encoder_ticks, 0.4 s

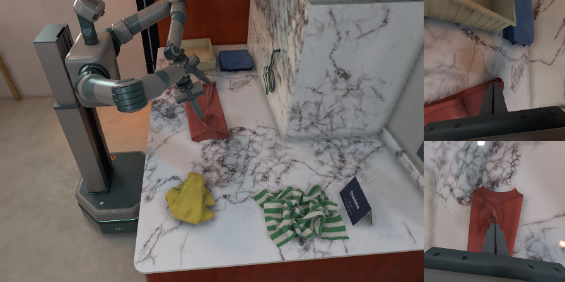R joints 127 53 -123 130 -94 66 -19, 545 -261 66, 34 4 -94, -94 -7 -34, 2. L joints 114 24 -120 133 51 -80 31, 597 106 32, 69 5 -72, 72 5 69, 2. Torso joints 598. Base. Camera 515 -1456 959, 5 75 -66, 100 -7 -1
3498,2647,645,3526,981,2803,1832,2,3340,2325,688,3559,2632,1136,2400,2,598,0,0,2048

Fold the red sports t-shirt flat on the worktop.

3452,2654,639,3568,884,2799,1896,0,3313,2306,667,3586,2553,1082,2457,0,598,0,0,2048
